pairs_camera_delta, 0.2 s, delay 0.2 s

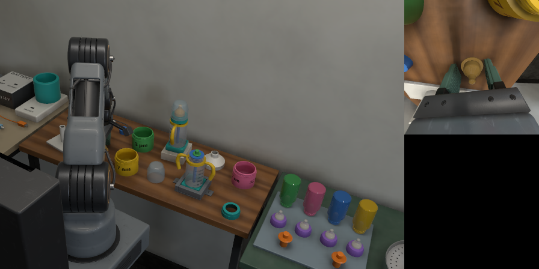R -338 39 1562, -10 81 58, -17 56 -81, 50. Base. Camera 980, 9 -81 -58

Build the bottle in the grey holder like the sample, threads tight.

position x=+0 y=+0 z=+0 grip=-28 | base forward=+0 left=+0 turn_left=+0.0
